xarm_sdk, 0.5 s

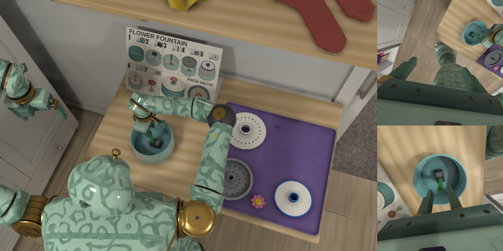R 444 -39 1033, 0 0 -100, -95 31 0, 34. L 326 218 1367, 0 -2 -100, 2 -100 2, 110. Base. Camera -164 -280 2279, 45 6 -89, 3 -100 -6
right.set_servo_cartesian([444.0, -39.2, 1032.6, -179.8, 0.0, -108.0])
right.set_gripper_position(260)
left.set_servo_cartesian([326.3, 218.3, 1367.2, 179.1, -0.2, 1.0])
left.set_gripper_position(850)
base.move(0.0, 0.0, 0.0)

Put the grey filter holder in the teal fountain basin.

right.set_servo_cartesian([396.6, -136.4, 1021.0, -180.2, -0.4, -108.0])
right.set_gripper_position(314)
left.set_servo_cartesian([326.4, 217.6, 1367.3, 179.2, -0.2, 1.0])
